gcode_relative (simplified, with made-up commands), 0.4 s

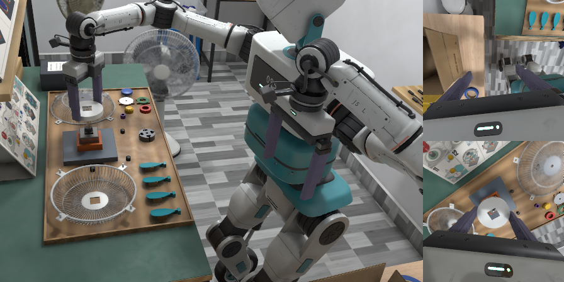R 561 -317 159, 0 0 -100, -77 -63 0, 91. L 281 279 307, 0 0 -100, 0 -100 0, 128. Base. Camera 788 804 865, -42 -70 -58, -89 45 10

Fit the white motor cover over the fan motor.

T1 G91 G1 X0.0 Y-0.2 Z-4.1 A0.0 B0.0 C0.0 S80.7
